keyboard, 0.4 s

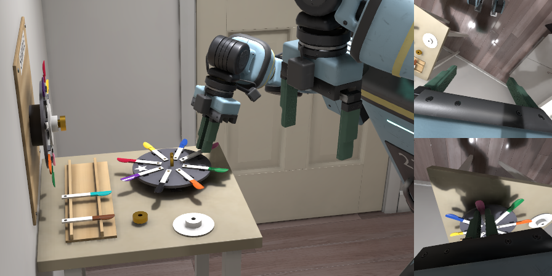R -4 679 1346, -25 96 -16, 55 0 -84, 11. L 152 413 858, 0 100 0, 53 0 -85, 110. Base. Camera 735, 0 44 90, 100 0 0

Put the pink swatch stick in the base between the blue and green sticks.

R> d1 f7 w1 x3
